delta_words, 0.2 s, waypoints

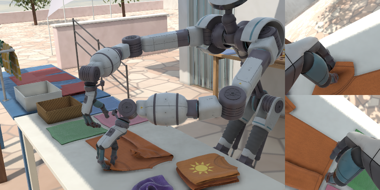R -245 644 1652, 49 82 29, -70 57 -43, 44, tips 21 26 154, 30 90 154, 6 91 154. L -185 725 1339, -1 100 -1, 71 1 71, 17, tips 21 -39 153, 30 -76 155, 6 -76 155. Base. Camera 747, -2 30 95, 100 5 0

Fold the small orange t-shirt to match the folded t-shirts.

R right 0 open 1t500499500i500500501m500500500 L right 2 down 4 away 2 tipaway 0 close 8t500497501i500506500m500505500 B500500500
